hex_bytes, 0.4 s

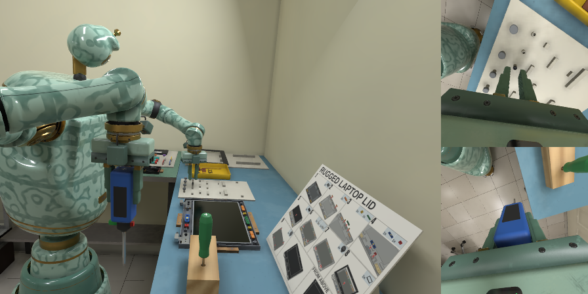R -180 241 570, 0 100 0, 100 0 -4, 42. L -97 437 1314, 0 100 1, 95 0 32, 17. Base. Camera 488, 2 21 98, 100 -7 0

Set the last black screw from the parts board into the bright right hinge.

800800800800800800B5A7FF80A8FF800800800D80800800800
